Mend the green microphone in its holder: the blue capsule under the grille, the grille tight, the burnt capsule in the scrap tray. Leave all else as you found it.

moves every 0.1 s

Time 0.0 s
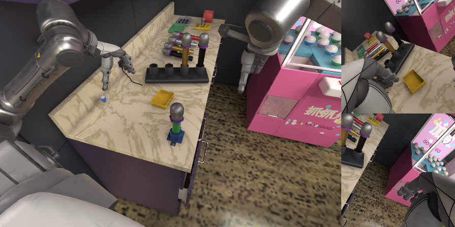C547 R557577360500600500552500585104t509490633i525612635m507613635r489613631e613536284 L455585371500600500448500414104t509510633i525388635m506387635r489387631e380589316

R500499498 L500499498
B501498504
B504493513
B507487527
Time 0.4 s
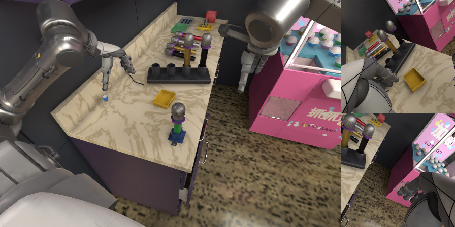C547 R558576360500600500552500585104t509490633i525612635m507613635r489613631e613536283 L455585371500600500448500414104t509510633i525388635m506387635r489387631e381589317

B511480540
B515474551
B518469560
B520466568
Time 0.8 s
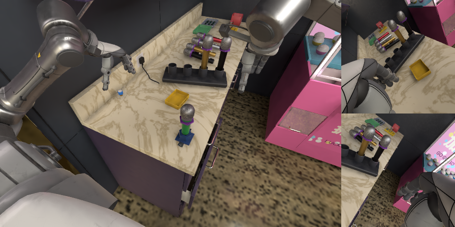C547 R558577360500600500552500585104t509490633i525612635m507613635r489613631e613536281 L455585371500600500448500414104t509510633i525388635m506387635r489387631e381589320

B522464573
B523463576
B523463577
B522465573
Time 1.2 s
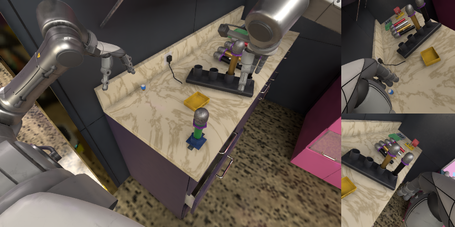C547 R557577360500600500552500585104t509490633i525612635m507613635r489613631e612536281 L455585371500600500448500414104t509510633i525388635m506387635r489387631e380589320

B520467568
B517471560
R500499498 B514475551
B511480539
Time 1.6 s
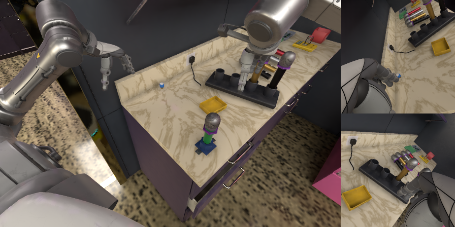C547 R557577360500600500552500585104t509490633i525612635m507613635r489613631e612536283 L454585371500600500448500414104t509510633i525388635m506387635r489387631e380589318

B508486527
B504493514
hold
hold
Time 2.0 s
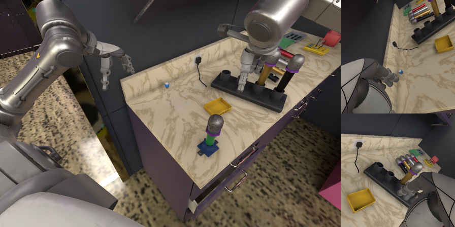C547 R557577360500600500552500585104t509490633i525612635m507613635r489613631e612536284 L454585371500600500448500414104t509510633i525388635m506387635r489387631e379589316

hold
hold
hold
hold
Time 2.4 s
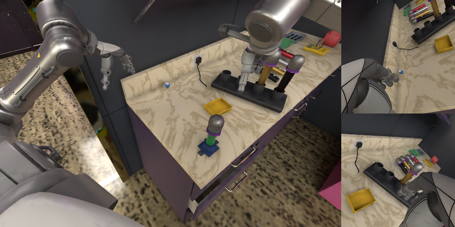C547 R558577360500600500552500585104t509490633i525612635m507613635r489613631e613536284 L455585371500600500448500414104t509510633i525388635m506387635r489387631e380589316

hold
hold
R494506494500510500500m500499500r500499500
R488514489500520500500t501504501i500496501m500496500r500496500e481496513
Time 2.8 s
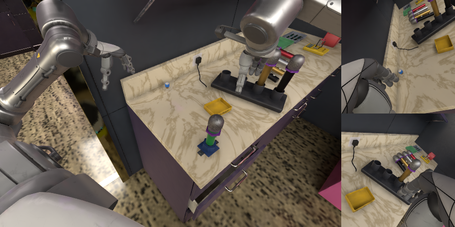C547 R556579359500600500560500580104t509490633i525612635m507612635r489612631e611536285 L455585371500600500448500414104t509510633i525388635m506387635r489387631e380589316

R483519487500527500500t501507501i500493501m500493500r500493500e473486516
R481521486500530500500i500490500m500490500r500495500e467479517
R481522485500532499500t501504500i500497500m500495500r500495500e461479518
R482522485500532499500t500503499i500498499m500496500r500495500e459482517
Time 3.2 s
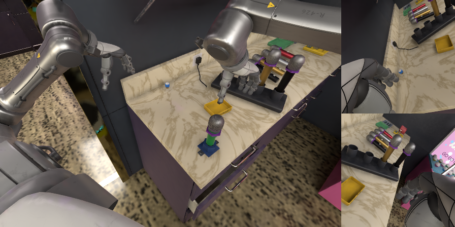C547 R548588353500600500589500546089t510498634i525603636m506603635r489605631e599529291 L455585371500600500448500414104t509510633i525388635m506387635r489387631e380589316

R482522485500532500500t500503500i500499500e458486516
R482521486499531500500t500503500m500498500e460490513
R484519487499528500500t500514501i500492501m500495500e462494512
R486516488500524500500t500503500i500499500m500499500e469498509
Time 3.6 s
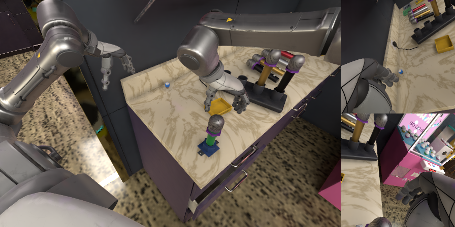C547 R541598348500600500600500504076t511507635i525598636m506599635r489602631e582524297 L455585371500600500448500414104t509510633i525388635m506387635r489387631e380589316

R492509492500514500500t500497499m500501500e482500505
Rt499493499e492501502
hold
R501499498500500501500
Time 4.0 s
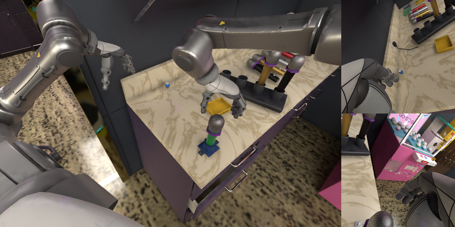C547 R540599347500600500600500496084t510501634i525601636m506601635r489602631e578524298 L455585371500600500448500414104t509510633i525388635m506387635r489387631e380588316

hold
R500500498500502500500t500503500i500499500m500498500r500498500
R501502498500515500500t501506500i500496500m500495500r500495500e486500504
R502505499500529500500r500495500e477496504
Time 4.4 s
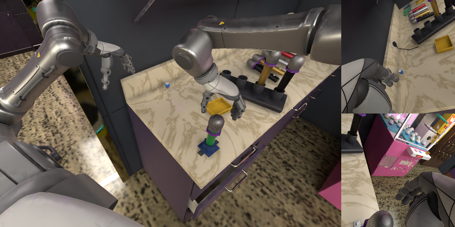C547 R540600347500600500598500480077t511505634i525598636m506598635r489599631e576524298 L455585371500600500448500414104t509510633i525388635m506387635r489387631e380589316

R502505500500536500500t501505500i500496500m500495500r500495500e473497505
R501505499500537500500i500496500m500496500r500496500e477503505
R502505499500536500500t500501500i500501500m500499500r500497500e486513505
R502506499500536500500t500509500i500497500m500498500
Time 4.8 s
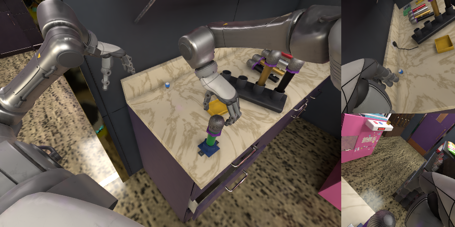C547 R541603348500600500573500432070t512508634i525596636m506594635r489594631e568524300 L455585371500600500448500414104t509510633i525388635m506387635r489387631e381589316

R503506498500536500500t500501500i500499500m500499500
R502507498500536500500t500503500i500499500
R502506498501537500500t499497500i500499500
R501506498501537500500
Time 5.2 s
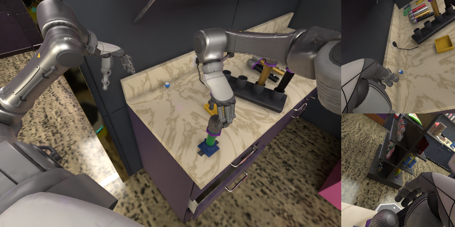C547 R541606348501600500527500404066t512511634i525593636m506593635r489594631e571535301 L455585371500600500448500414104t509510633i525388635m506387635r489387631e380589316

R502506498500536501500
R501506498500536501500
R501506498500537500500
R501506498500537500500
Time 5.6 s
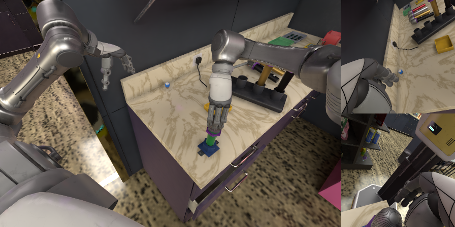C547 R541609348501600499473500404067t512510634i525593636m506593635r489594631e579542300 L455585371500600500448500414104t509510633i525388635m506387635r489387631e380589316

R501506498501536501500
R501506498501536501500
R501505497501537501500
R501505497500537501500
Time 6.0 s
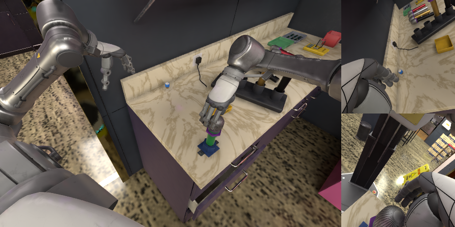C547 R541612348501600500427500432067t512510634i525593636m506593635r489594631e593545295 L455585371500600500448500414104t509510633i525388635m506387635r489387631e380589316

R500505498501536501500
R500506498501536500500
R500506498501537500500
R500506498501537501500
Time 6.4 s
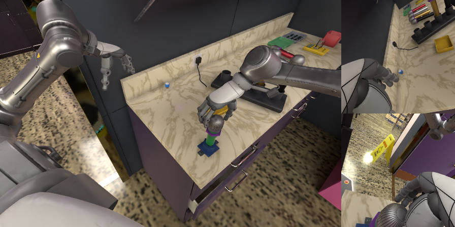C547 R541615348501600499402501480067t512510634i525593636m506593635r489594631e608545288 L455585371500600500448500414104t509510633i525388635m506387635r489387631e380589316

R500505498501536501500
R501505497501533501500
R500502497501520501500
R500500498501507500500
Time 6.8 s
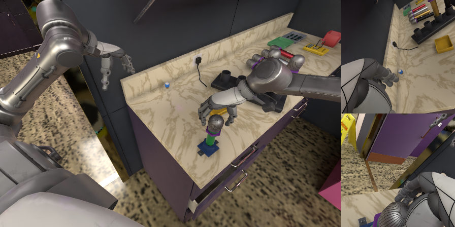C547 R541616348500600499402500519067t512510634i525593636m506593635r489594631e616541282 L455585371500600500448500414104t509510633i525388635m506387635r489387631e380589316

R500499499501501500500
hold
R500499498t500502500i500499500m500498500r500498500
R500499498501499500500t501505500i500496500m500495500r500495500
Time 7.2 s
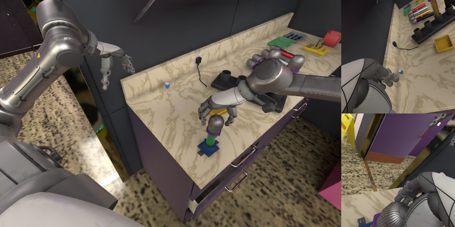C547 R541617348500600500402500519065t512510634i525592636m506592635r489593631e616541281 L455585371500600500448500414104t509510633i525388635m506387635r489387631e380589316

R501499498t501508500i500492500m500492500r500492500
R501499498500499500500t502510500i500490500m500490500r500490500
Rt502511500i500489500m500489500r500489500
Rt501505501i500489500m500489500r500489500
